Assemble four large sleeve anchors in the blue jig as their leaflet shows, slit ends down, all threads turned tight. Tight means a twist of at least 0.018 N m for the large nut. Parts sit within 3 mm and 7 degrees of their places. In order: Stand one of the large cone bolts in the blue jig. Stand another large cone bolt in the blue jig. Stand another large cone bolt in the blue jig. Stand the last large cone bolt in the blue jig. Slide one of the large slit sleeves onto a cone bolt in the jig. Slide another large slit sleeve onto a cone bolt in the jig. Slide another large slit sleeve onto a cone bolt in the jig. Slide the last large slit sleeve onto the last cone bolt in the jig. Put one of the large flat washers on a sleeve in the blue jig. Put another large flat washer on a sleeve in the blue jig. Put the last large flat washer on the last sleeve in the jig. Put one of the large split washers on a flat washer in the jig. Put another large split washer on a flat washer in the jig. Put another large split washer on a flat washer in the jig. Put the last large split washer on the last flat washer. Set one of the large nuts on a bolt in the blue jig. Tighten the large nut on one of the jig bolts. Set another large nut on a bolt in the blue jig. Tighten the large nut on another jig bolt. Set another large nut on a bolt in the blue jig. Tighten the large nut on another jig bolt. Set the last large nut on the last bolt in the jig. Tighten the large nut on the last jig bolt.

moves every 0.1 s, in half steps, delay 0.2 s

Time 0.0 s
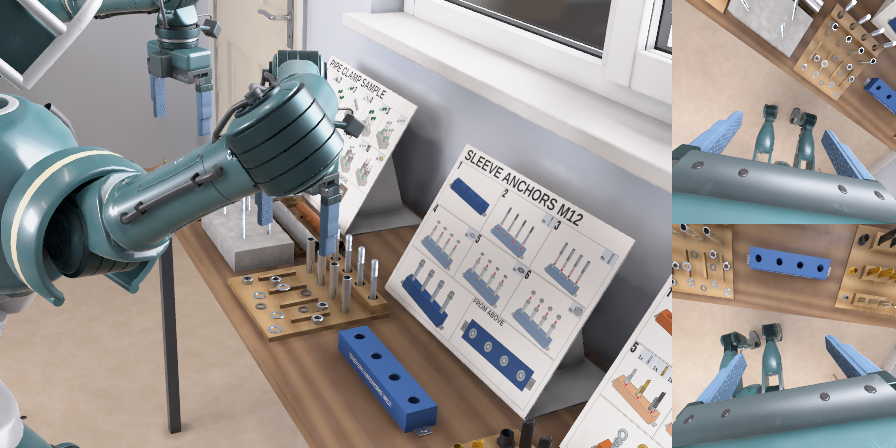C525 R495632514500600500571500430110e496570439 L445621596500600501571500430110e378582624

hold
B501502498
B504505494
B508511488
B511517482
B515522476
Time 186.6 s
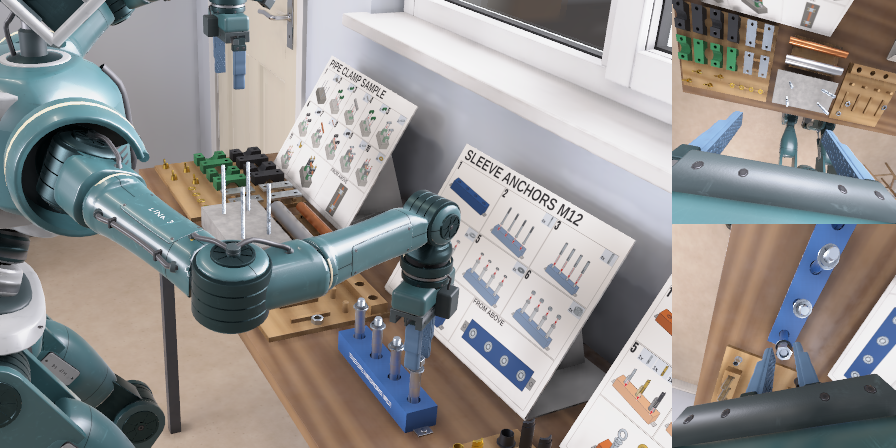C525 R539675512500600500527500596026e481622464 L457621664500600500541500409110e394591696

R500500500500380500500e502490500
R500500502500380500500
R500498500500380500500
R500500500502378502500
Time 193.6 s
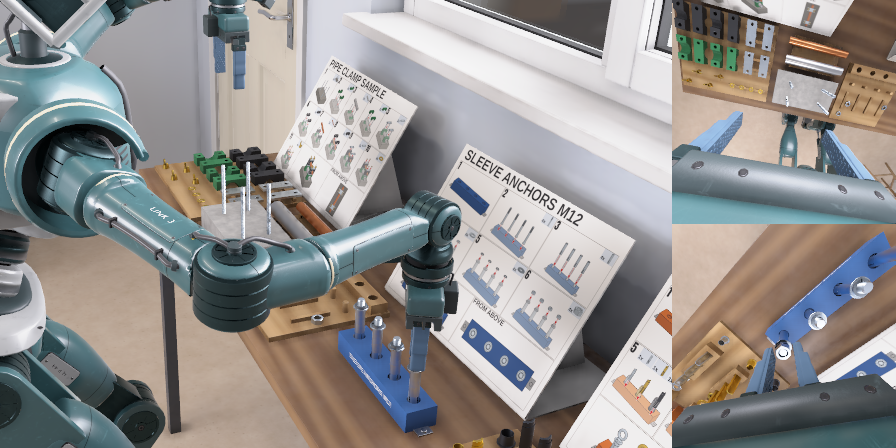C525 R539676512500600500482500598026e481622464 L457621664500600500541500409110e395592696

R500500500500378500500
R500500502502378500500
R500500500502378500500
R500500500500380500500e500490498
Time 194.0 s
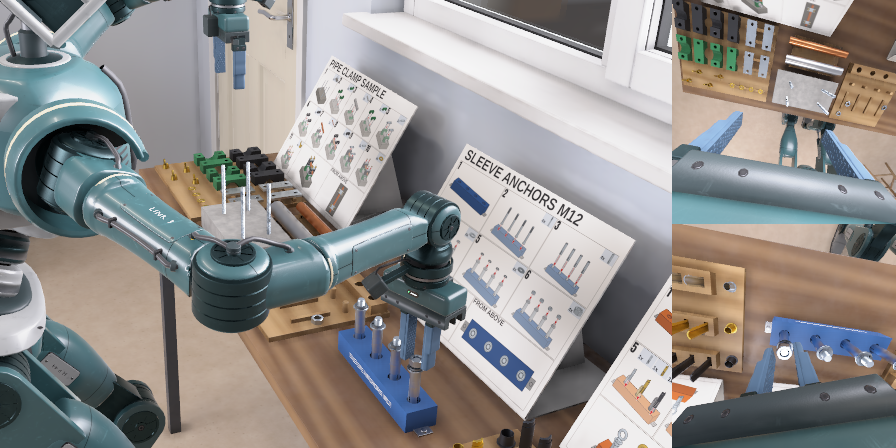C525 R539676512500600500413500550026e481622464 L457621664500600500541500409110e395592696

R500500500500380500500
R500498500500378500500
R500500500500378502500
R500500500500378502500
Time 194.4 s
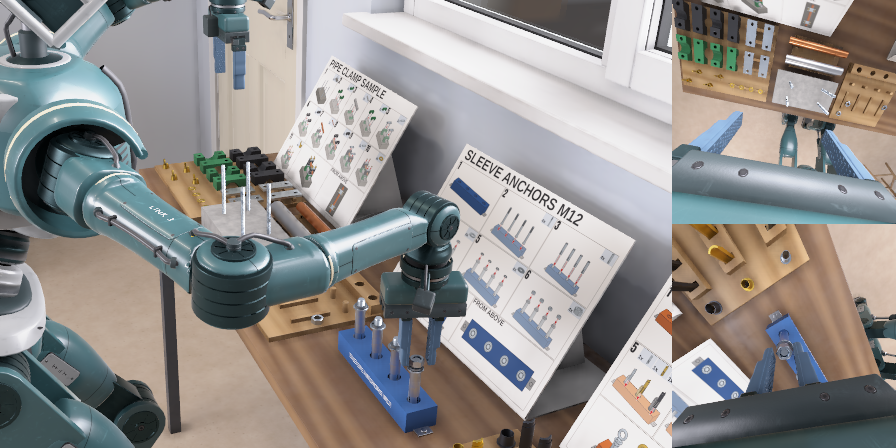C525 R539676512500600500406500466026e481621464 L457621664500600500541500409110e395592696

R500500500502380502500
R500500500502380500500
R500500500500404500500
R500500500500450500500
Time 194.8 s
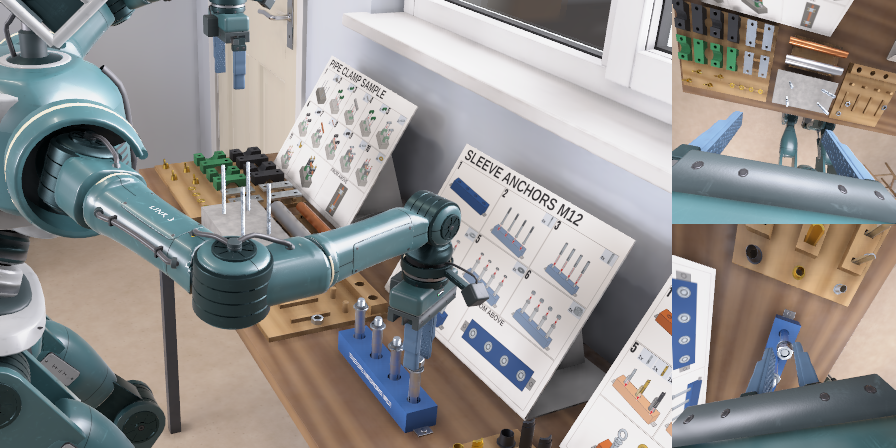C525 R539676512500600500466500406026e481621464 L457621664500600500541500409110e395592696

hold
hold
hold
R500500500500500500474
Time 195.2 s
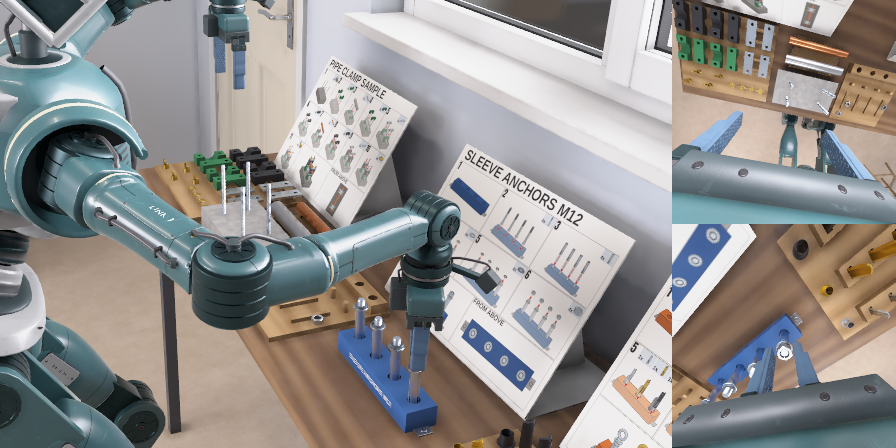C525 R539676512500600500498500400026e481621464 L457621664500600500541500409110e395592696

hold
hold
hold
R500500500500526500500
R500500500500572500500
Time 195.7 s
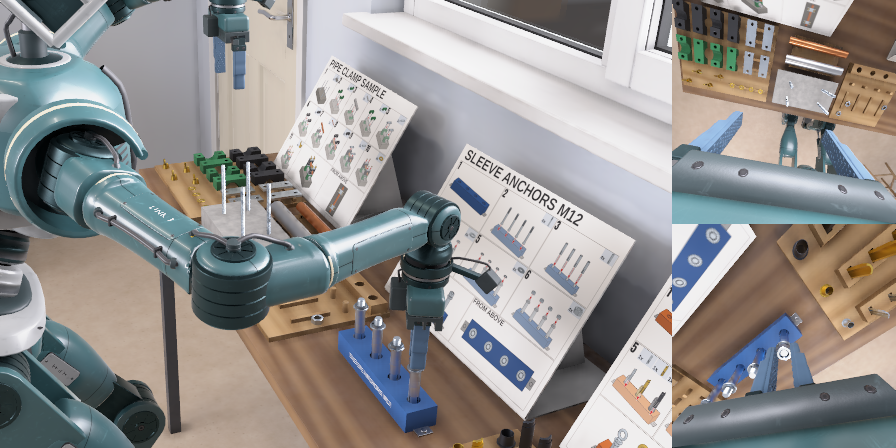C525 R539676512500600500498500400018e481621464 L457621664500600500541500409110e395592696

R500500500498608500500
R500500500498620500500
R500500500500622500500
R500500500500622498500e500492498
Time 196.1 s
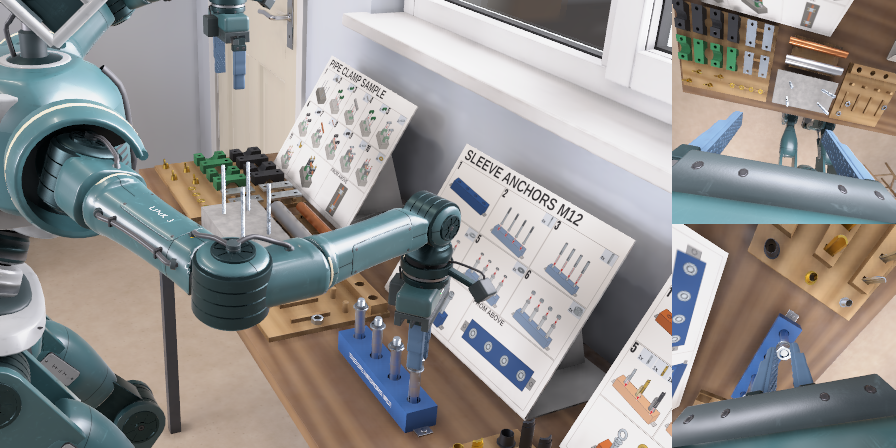C525 R539676512500600500446500416018e481621464 L457621664500600500541500409110e395592696

R500500500500622500500
R500500500498622500500
R500502500498620500500
R500502500498620498500
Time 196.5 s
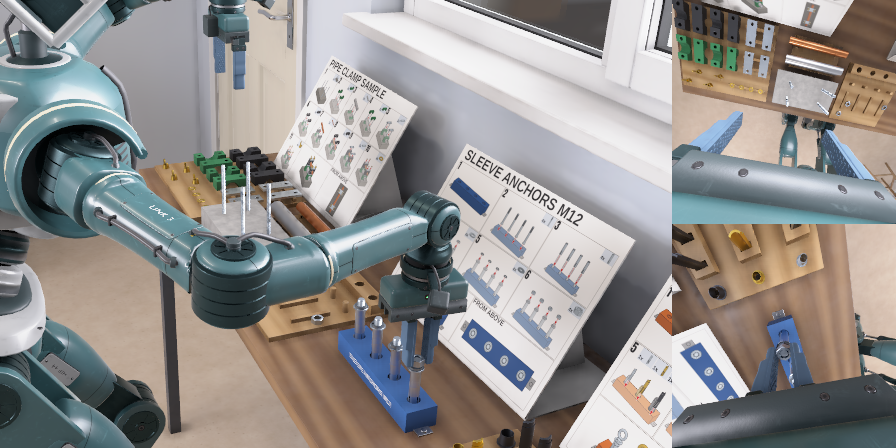C525 R539676512500600500401500487018e481621464 L457621664500600500541500409110e395592696

R500502500500622498500
R500502500500622500500
R500502500500622500500
R500502500498620500500
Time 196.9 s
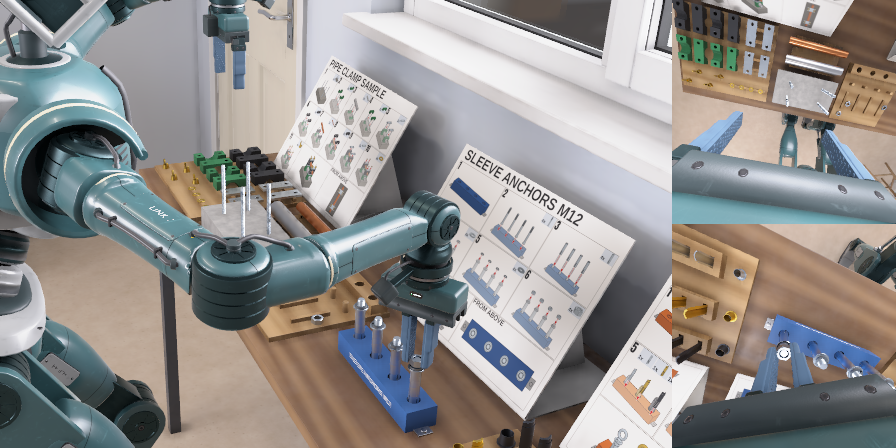C525 R539676512500600500427500568018e481622464 L457621664500600500541500409110e395592696

R500502500498622500500
R500502500500622500500
R500502500500620498500
R500502500500620500500
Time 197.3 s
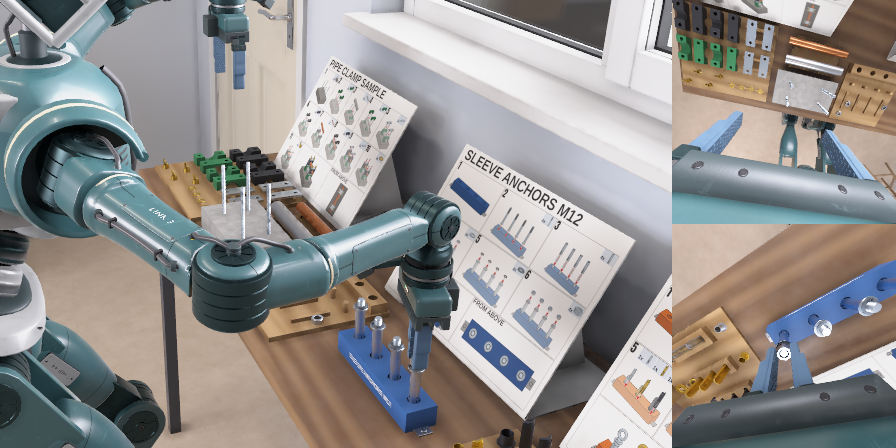C525 R539676512500600500505500600018e481622464 L457621664500600500541500409110e395592696

R500502500498622500500e500496500
R500502500498622500500
R500502500498622500500
R500502500500620500500
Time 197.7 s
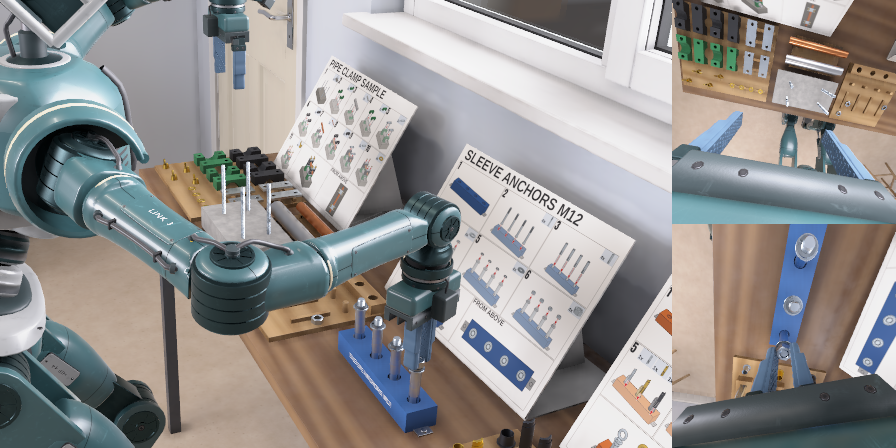C525 R539676512500600500580500561018e481622464 L457621664500600500541500409110e395592696

R500502500500622500500
R500502500498620500500
R500502500498594500500
R500502500500548500500
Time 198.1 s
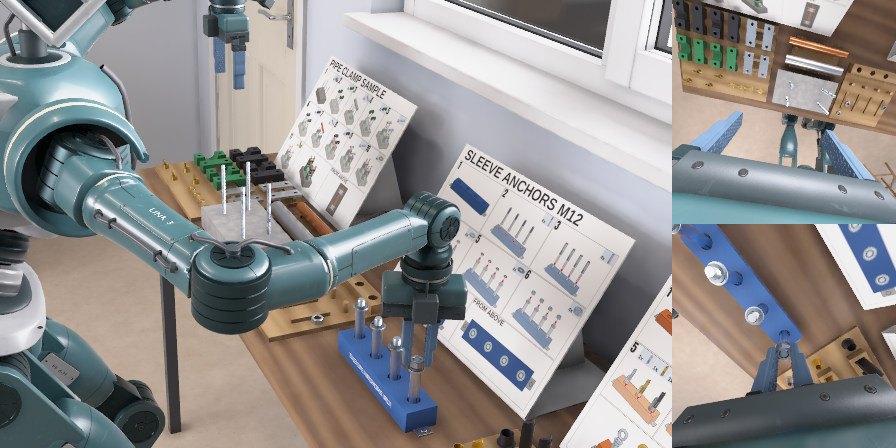C525 R539676512500600500597500478018e481623464 L457621664500600500541500409110e395592696

hold
R500502500500502500500
hold
hold
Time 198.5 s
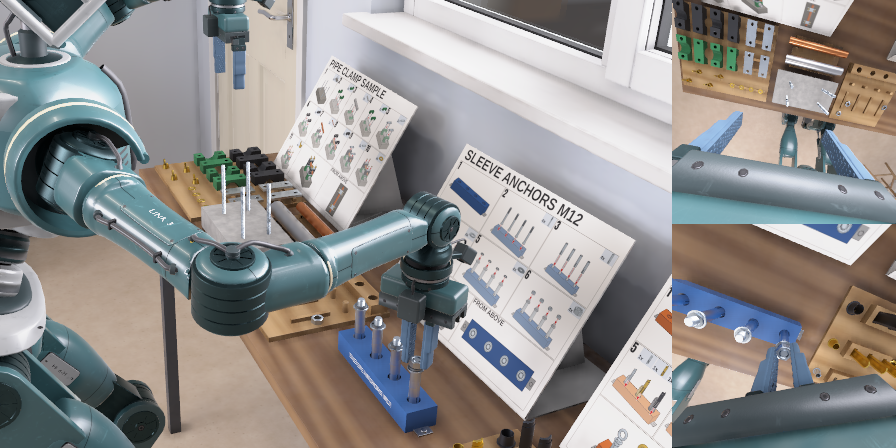C525 R539676512500600500585500448018e481623464 L457621664500600500541500409110e395592696

R500502500500498500510
R500502500500498500508
hold
hold
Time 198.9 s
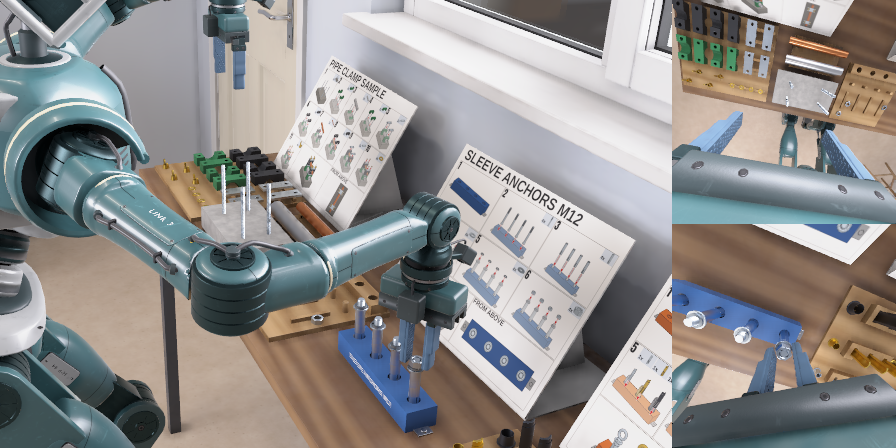C525 R539676512500600500585500448028e481623464 L457621664500600500541500409110e395592696

R500498500500476500500
R502500500500434500500
R502500500500404500500
R500500502500394500500
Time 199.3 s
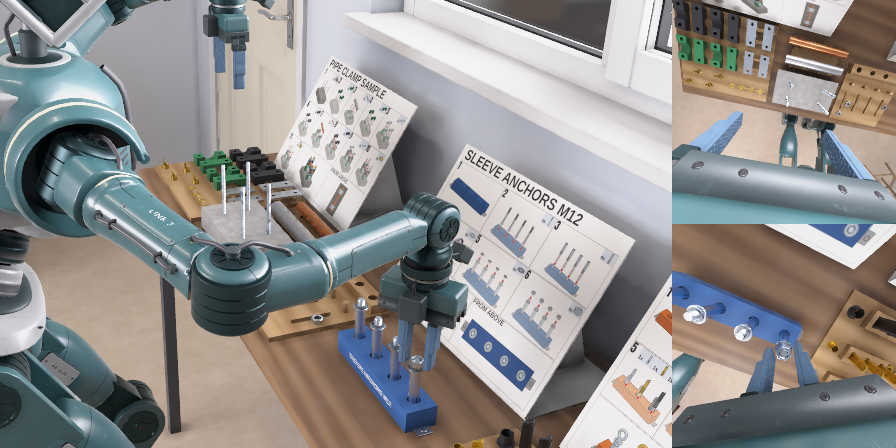C525 R539676512500600500594500467026e481623464 L457621664500600500541500409110e395592696

R500498500502392500500
R500498500502390500500e500492498
R500500500500390500500
R500500500500390500500
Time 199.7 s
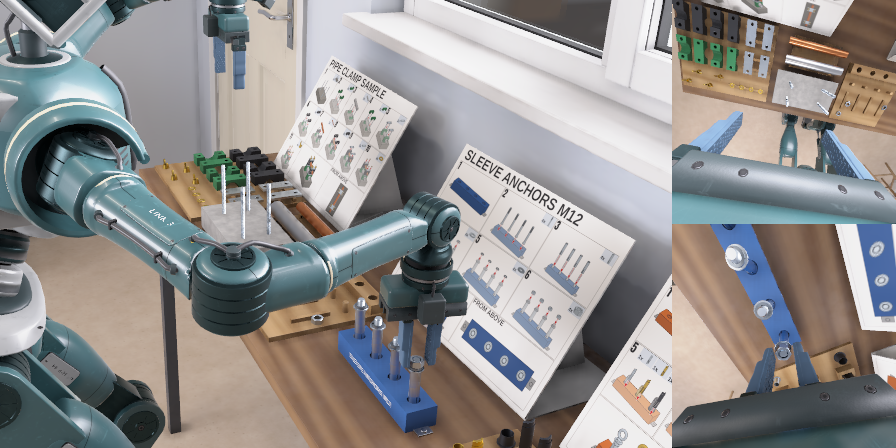C525 R539676512500600500591500542026e481622464 L457621664500600500541500409110e395592696

R500500500500392500500
R500500500500392502500
R500500500500390502500
R500500500502390500500
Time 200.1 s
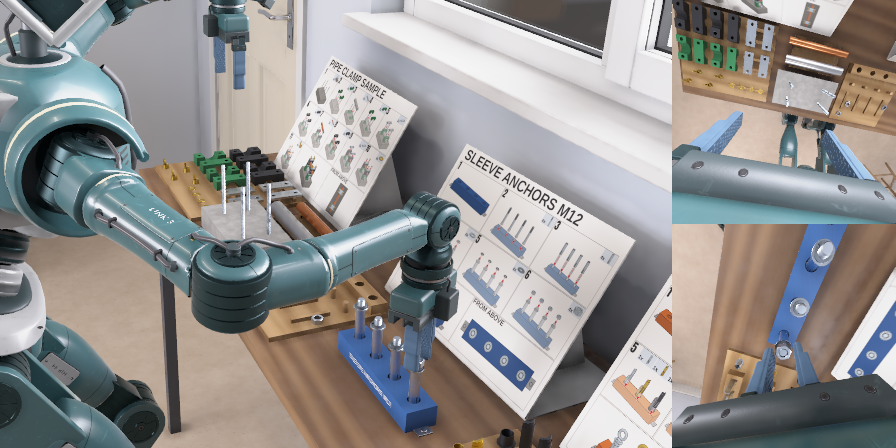C525 R539676512500600500534500594026e481622464 L457621664500600500541500409110e395592696

R500500500502390500500
R500500500502392500500
R500500500500392500500
R500500500500392500500e500490498
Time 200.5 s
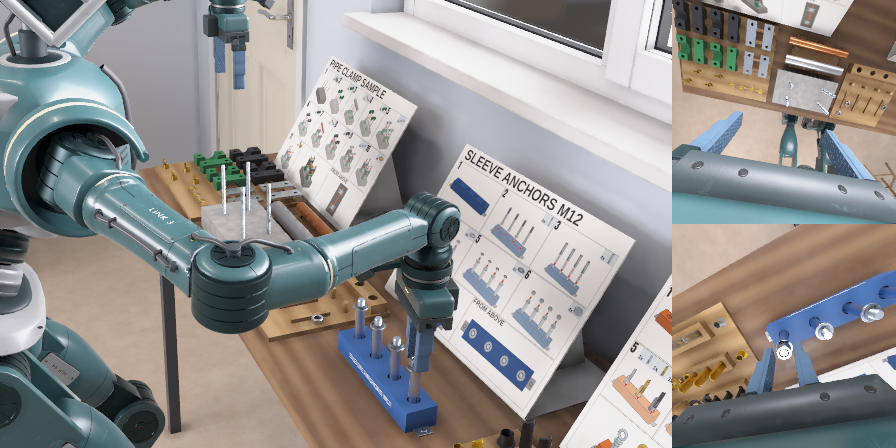C525 R539676512500600500457500590026e481622464 L457621664500600500541500409110e395592696

R500500500500414500500
R500498500500456500500
hold
hold
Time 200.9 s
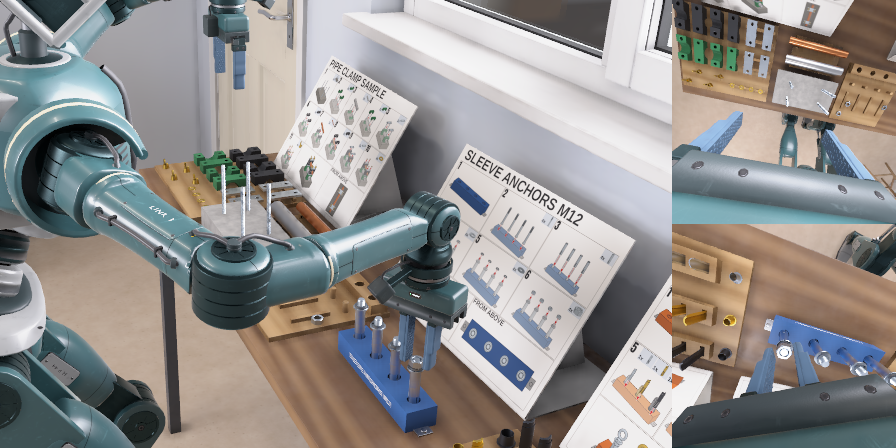C525 R539676512500600500414500552026e481621464 L457621664500600500541500409110e395592696

R500500500500500500474
hold
hold
hold
R500502500
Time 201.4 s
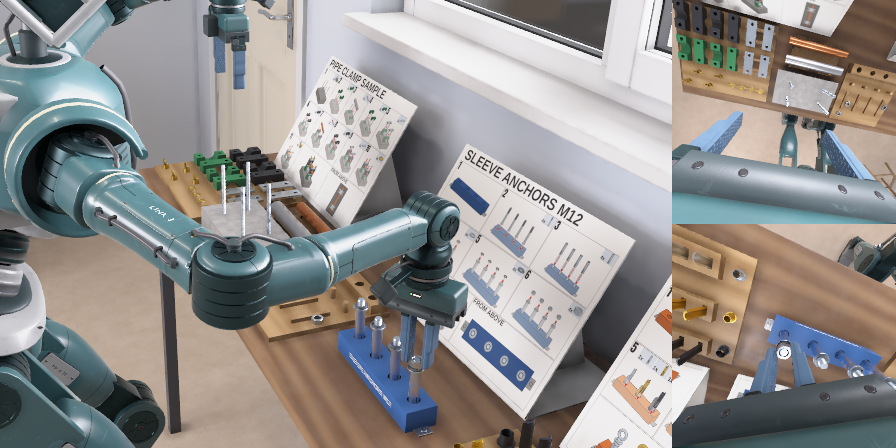C525 R539676512500600500414500551019e481621464 L457621664500600500541500409110e395592696

R500506500
R500512500500508500500
R500512500500544500500
R500512500500584500500
R500512500500604500500
